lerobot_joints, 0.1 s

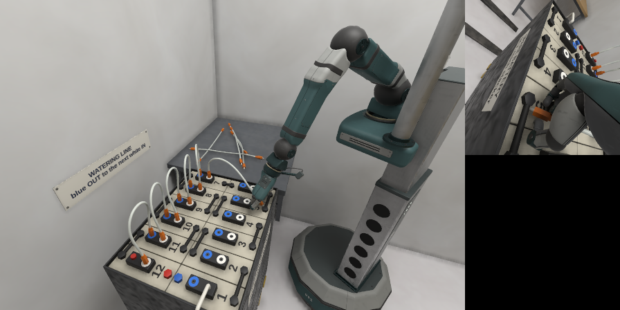R joints -77 53 102 -6 -28, 192 544 870, 26 -12 -96, -15 98 -16, 16, tips 16 25 107, 17 68 107, 6 44 75. Torso joints 744. Base. Camera -224 996 1479, 66 -52 -54, -62 -79 -1
{"j1.pos": -76.5, "j2.pos": 53.4, "j3.pos": 102.4, "j4.pos": -5.9, "j5.pos": -27.6, "grip.pos": 17, "thumb_x.pos": 16.5, "thumb_y.pos": 25.2, "thumb_z.pos": 106.7, "index_x.pos": 17.2, "index_y.pos": 68.5, "index_z.pos": 107.4, "middle_x.pos": 6.3, "middle_y.pos": 44.1, "middle_z.pos": 74.7, "t1.pos": 744.5, "forward.pos": 0.0, "left.pos": 0.0, "turn_left.pos": 0.0}

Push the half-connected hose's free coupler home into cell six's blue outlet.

{"j1.pos": -76.2, "j2.pos": 53.8, "j3.pos": 102.1, "j4.pos": -6.1, "j5.pos": -27.7, "grip.pos": 16, "thumb_x.pos": 16.0, "thumb_y.pos": 25.1, "thumb_z.pos": 106.7, "index_x.pos": 17.4, "index_y.pos": 68.5, "index_z.pos": 107.2, "middle_x.pos": 6.3, "middle_y.pos": 44.0, "middle_z.pos": 74.9, "t1.pos": 744.5, "forward.pos": 0.0, "left.pos": 0.0, "turn_left.pos": 0.0}
